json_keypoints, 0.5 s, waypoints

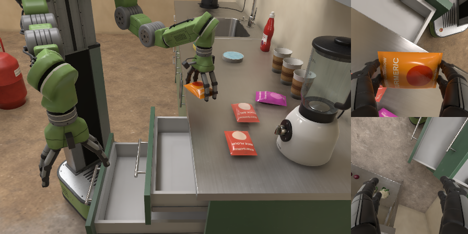R 641 -414 1007, 0 0 -100, 31 95 0, 126, tips 18 -74 147, 18 74 147, -18 74 147, -18 -74 147. L 577 174 980, 1 1 -100, -95 30 -1, 121, tips 18 70 147, 18 -67 147, -18 -67 147, -18 69 147. Camera 1154 -617 1515, -55 61 -57, 73 68 3
{"right": {"points": [641.3, -413.8, 1126.8, 618.6, -483.2, 1006.7, 664.2, -344.4, 1006.8], "thumb": [18.4, -73.9, 146.7], "index": [18.4, 73.7, 146.7], "middle": [-18.4, 73.7, 146.7], "ring": [-18.4, -73.7, 146.7]}, "left": {"points": [575.5, 173.4, 1100.2, 509.5, 195.3, 979.6, 643.9, 153.0, 980.7], "thumb": [18.4, 69.5, 147.3], "index": [18.4, -67.4, 146.9], "middle": [-18.4, -67.4, 146.9], "ring": [-18.4, 68.8, 146.6]}}

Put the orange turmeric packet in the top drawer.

{"right": {"points": [641.1, -413.9, 1126.8, 618.5, -483.3, 1006.8, 664.1, -344.5, 1006.8]}, "left": {"points": [576.8, 43.5, 1088.5, 528.2, 83.3, 968.4, 626.2, 4.2, 968.6], "thumb": [18.4, 64.1, 148.5], "index": [18.4, -57.8, 149.0], "middle": [-18.4, -58.8, 149.0], "ring": [-18.4, 56.8, 149.6]}}
